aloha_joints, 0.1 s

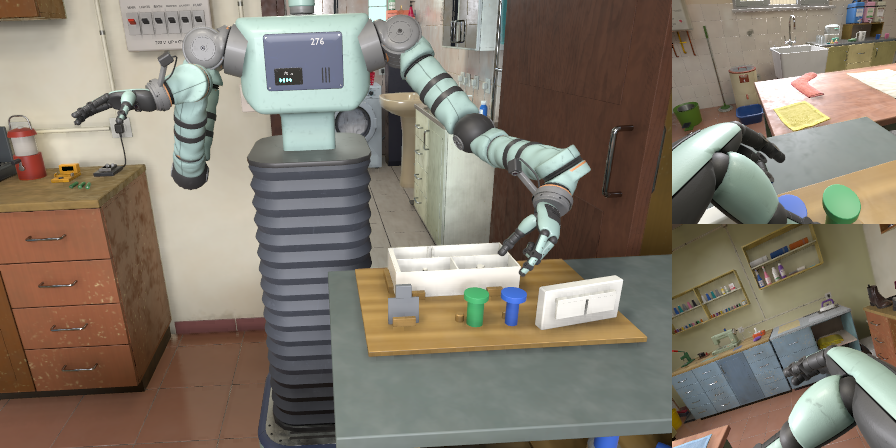R joints 9 13 -5 144 80 128 -119, 372 -383 1224, 87 -35 -36, -35 -93 5, 81, tips 13 -10 103, 18 89 104, 3 90 105. L joints 32 32 7 54 90 -71 13, 582 350 989, 6 -65 -75, -100 -9 0, 45, tips 13 0 104, 13 -78 105, 5 -37 62. Torso joints 408. Base. Camera 1344 40 1357, -94 2 -35, 3 100 -4
[0.553, 0.554, 0.126, 0.949, 1.564, -1.242, 0.231, 0.55, 0.013, 0.000, 0.104, 0.013, -0.078, 0.105, 0.005, -0.037, 0.062, 0.162, 0.227, -0.084, 2.506, 1.389, 2.240, -2.072, 1.00, 0.013, -0.010, 0.103, 0.018, 0.089, 0.104, 0.003, 0.090, 0.105, 0.408, 0.000, 0.000, 0.000]

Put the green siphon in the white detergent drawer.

[0.551, 0.528, 0.116, 0.942, 1.541, -1.210, 0.216, 0.43, 0.013, -0.007, 0.104, 0.013, -0.072, 0.105, 0.005, -0.037, 0.063, 0.162, 0.227, -0.084, 2.506, 1.390, 2.240, -2.072, 1.00, 0.013, -0.010, 0.103, 0.018, 0.089, 0.104, 0.003, 0.090, 0.105, 0.408, 0.000, 0.000, 0.000]
